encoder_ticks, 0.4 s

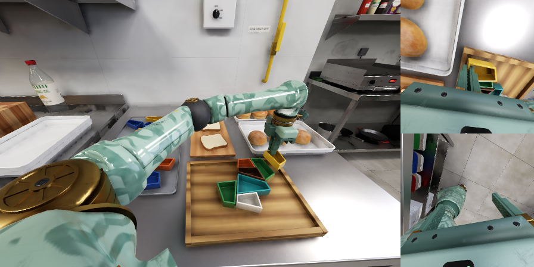R joints 170 72 -129 128 -104 125 -172, 348 -329 1087, 0 0 -100, -1 -100 0, 110. L joints 99 28 -78 66 126 -122 -136, 625 206 953, 0 -1 -100, -58 -81 1, 3. Torso joints 249. Base. Head 50 34. Camera 161 68 1302, 53 64 -56, 77 -64 0
3984,2870,576,3500,869,3475,87,110,3175,2361,1163,2799,3486,656,504,3,249,0,0,2048,2620,2434

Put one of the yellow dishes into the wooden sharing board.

3984,2870,575,3500,869,3475,87,110,3161,2359,1167,2795,3474,667,494,0,249,0,0,2048,2620,2434
